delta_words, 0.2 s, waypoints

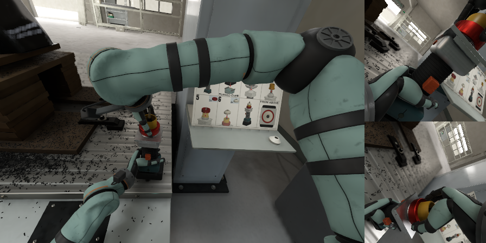R -62 258 319, 30 95 3, -13 1 99, 49, tips 12 9 104, 18 71 105, 3 70 105. L -34 387 332, 92 0 38, 38 -1 -92, 21, tips 11 -11 107, 21 -48 99, 4 -41 99. Base. Head -24 20. Camera 485, 7 59 81, 99 -12 0

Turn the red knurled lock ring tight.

R left 1 up 1 near 1 tipaway 1 cw 29 tipright 1 close 15t503528495i499480497m501491498 L up 1 near 1 tipaway 1 tipleft 1 close 15t501482499i497512495m500509494 B500500500
